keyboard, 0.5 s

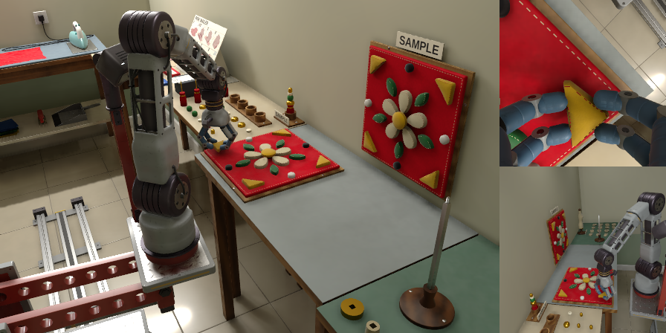R -145 719 1402, 0 100 0, -95 0 31, 23, tips 18 -21 130, 18 18 130, -18 19 130, -18 -19 130. Base. Camera 756, -3 50 87, 100 5 0

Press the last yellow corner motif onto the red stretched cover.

> a1 f26 e2 x15
